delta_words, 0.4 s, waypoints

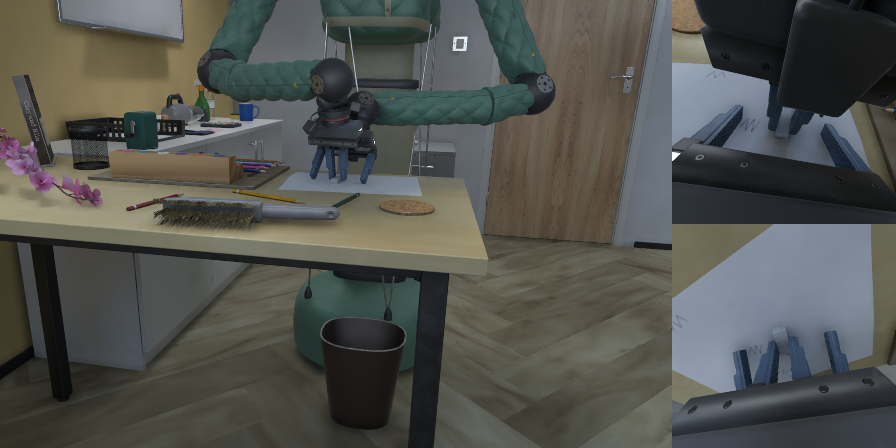R 9 200 1115, 8 97 23, -94 -1 35, 16. L 11 203 1119, -26 66 -70, -94 0 35, 109. Base. Camera 958, 1 27 96, 100 -2 0

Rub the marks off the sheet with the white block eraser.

R right 14 down 1 near 5 tipaway 0 close 16 L down 13 tipaway 2 open 1 B500500500
